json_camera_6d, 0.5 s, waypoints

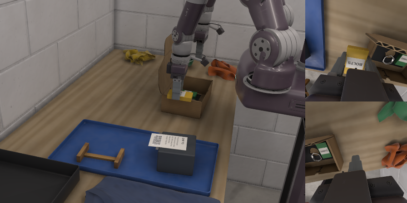R 214 -213 1678, -5 90 44, 31 -40 86, 0. L 93 -31 1358, -6 91 42, 22 -40 89, 54. Base. Camera 1476, 6 -90 -44
{"right": {"position": [0.214, -0.213, 1.678], "rotation": [-0.948, -0.185, 0.260, 0.314, -0.403, 0.860], "gripper": 0.000}, "left": {"position": [0.093, -0.031, 1.358], "rotation": [-0.973, -0.147, 0.177, 0.222, -0.396, 0.891], "gripper": 0.054}, "base": [0.000, 0.000, 0.000]}

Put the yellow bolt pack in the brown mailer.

{"right": {"position": [0.214, -0.213, 1.678], "rotation": [-0.948, -0.185, 0.260, 0.314, -0.403, 0.859], "gripper": 0.000}, "left": {"position": [0.105, -0.046, 1.473], "rotation": [-0.952, -0.179, 0.249, 0.301, -0.392, 0.869], "gripper": 0.050}, "base": [0.000, 0.000, 0.000]}
